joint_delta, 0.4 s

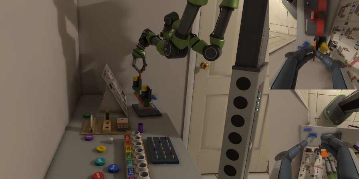R joints -7 4 127 -29 -100 -146, 483 -223 366, 0 0 -100, -77 64 0, 35, tips 0 -27 145, 12 25 146, -12 26 147. L joints -32 23 81 -34 -94 -107, 563 -28 249, -5 -9 -100, 70 71 -9, 0, tips 0 8 144, 12 -8 146, -12 -7 147. Torso joints 803. Base. Camera -334 1276 578, 56 -78 -28, -81 -59 2

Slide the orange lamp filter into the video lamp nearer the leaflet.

R500500500500500500499t500500500i500499500m500500500 L499499482500516511500t500481490i500514493m500517492 B500500500
